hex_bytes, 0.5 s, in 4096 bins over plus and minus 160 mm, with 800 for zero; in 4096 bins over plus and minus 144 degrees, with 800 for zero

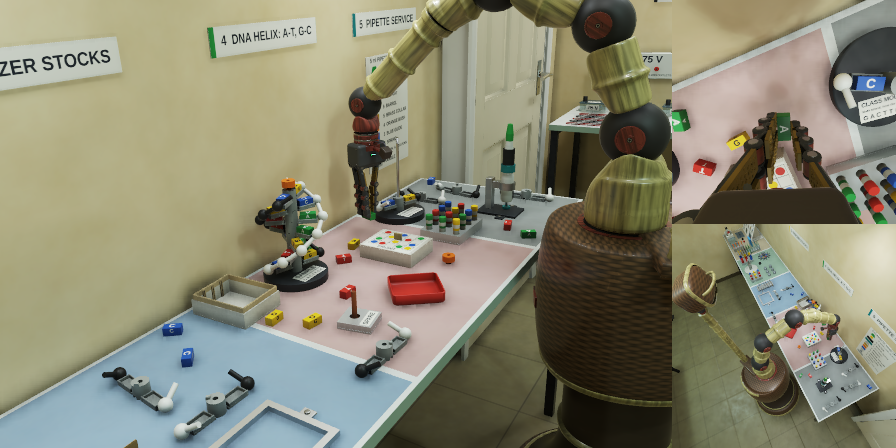R 58 527 1508, 0 100 0, 81 0 59, 17. Base. Camera 603, -2 35 94, 100 5 0

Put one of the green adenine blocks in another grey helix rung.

784CE747B8018039BAE90800800800
